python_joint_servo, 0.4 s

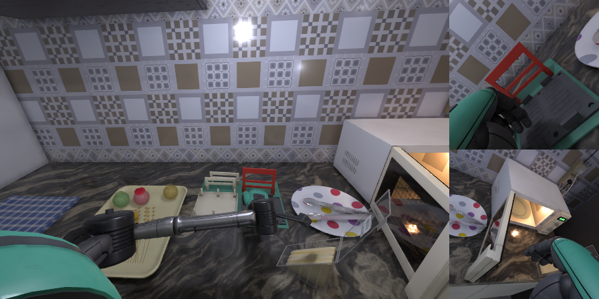R joints -2 132 36 116 113 -65 48, 428 -204 396, 0 0 -100, 100 0 0, 96, tips 15 -12 123, 21 106 124, 4 106 125, -13 107 122, -28 104 102. L joints 46 45 -59 108 1 -89 75, 549 246 49, 23 27 -93, -85 -40 -33, 24, tips 15 -27 124, 21 -66 126, 4 -66 125, -12 -67 122, -28 -69 109. Torso joints 318. Base. Head 34 23. Camera 102 52 517, 74 52 -43, 56 -83 -3
right.servo_j([-0.032, 2.305, 0.627, 2.016, 1.970, -1.141, 0.837])
right.gripper.move(0.096)
right.move_thumb(0.015, -0.012, 0.123)
right.move_index(0.021, 0.106, 0.124)
right.move_middle(0.004, 0.106, 0.125)
right.move_ring(-0.013, 0.107, 0.122)
right.move_little(-0.028, 0.104, 0.102)
left.servo_j([0.798, 0.786, -1.035, 1.881, 0.025, -1.547, 1.314])
left.gripper.move(0.024)
left.move_thumb(0.015, -0.027, 0.124)
left.move_index(0.021, -0.066, 0.126)
left.move_middle(0.004, -0.066, 0.125)
left.move_ring(-0.012, -0.067, 0.122)
left.move_little(-0.028, -0.069, 0.109)
torso.move(0.318)
base.move(0.000, 0.000, 0.000)
head.move(0.599, 0.398)

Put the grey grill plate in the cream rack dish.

left.servo_j([0.791, 0.786, -1.040, 1.883, 0.009, -1.549, 1.326])
left.move_little(-0.027, -0.069, 0.109)
